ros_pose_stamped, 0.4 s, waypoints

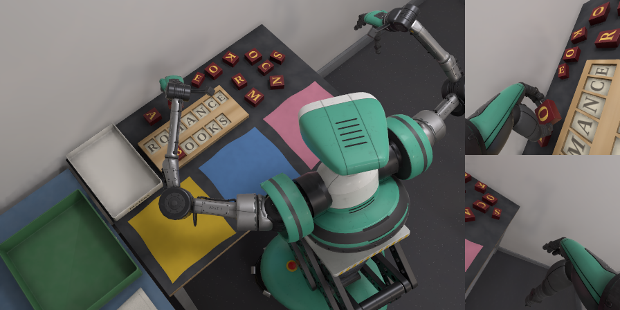R 496 -348 179, 0 0 -100, 100 0 0, 96, tips 15 -12 123, 21 106 124, 4 106 125, -13 107 122, -28 104 102. L 652 307 95, 7 20 -98, -94 35 0, 41, tips 14 -18 124, 23 -74 126, 6 -74 125, -10 -42 56, -22 -42 51. Base. Camera -265 517 1520, 40 -18 -90, -47 -88 -4
right_pose: {position: {x: 0.4955, y: -0.3482, z: 0.1794}, orientation: {x: -0.707, y: -0.707, z: 0.000, w: 0.001}}
right_gripper: {position: 0.0960}
right_thumb: {thumb_x: 0.0149, thumb_y: -0.0120, thumb_z: 0.1231}
right_index: {index_x: 0.0211, index_y: 0.1056, index_z: 0.1242}
right_middle: {middle_x: 0.0039, middle_y: 0.1063, middle_z: 0.1253}
right_ring: {ring_x: -0.0126, ring_y: 0.1067, ring_z: 0.1216}
right_little: {little_x: -0.0282, little_y: 0.1043, little_z: 0.1022}
left_pose: {position: {x: 0.6522, y: 0.3074, z: 0.0946}, orientation: {x: -0.569, y: 0.816, z: 0.061, w: 0.087}}
left_gripper: {position: 0.0409}
left_thumb: {thumb_x: 0.0143, thumb_y: -0.0184, thumb_z: 0.1242}
left_index: {index_x: 0.0233, index_y: -0.0741, index_z: 0.1257}
left_middle: {middle_x: 0.0062, middle_y: -0.0745, middle_z: 0.1255}
left_ring: {ring_x: -0.0098, ring_y: -0.0420, ring_z: 0.0562}
left_little: {little_x: -0.0220, little_y: -0.0418, little_z: 0.0509}
base: {forward: 0.0000, left: 0.0000, turn_left: 0.000}

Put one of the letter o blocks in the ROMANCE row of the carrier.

right_pose: {position: {x: 0.4953, y: -0.3482, z: 0.1795}, orientation: {x: -0.707, y: -0.707, z: 0.000, w: 0.000}}
left_pose: {position: {x: 0.6182, y: 0.3464, z: 0.0940}, orientation: {x: -0.362, y: 0.926, z: 0.035, w: 0.099}}
left_gripper: {position: 0.0260}
left_thumb: {thumb_x: 0.0152, thumb_y: -0.0363, thumb_z: 0.1204}
left_index: {index_x: 0.0224, index_y: -0.0652, index_z: 0.1243}
left_middle: {middle_x: 0.0060, middle_y: -0.0653, middle_z: 0.1231}
left_ring: {ring_x: -0.0100, ring_y: -0.0413, ring_z: 0.0564}
left_little: {little_x: -0.0214, little_y: -0.0410, little_z: 0.0516}
base: {forward: 0.0001, left: 0.0000, turn_left: 0.000}
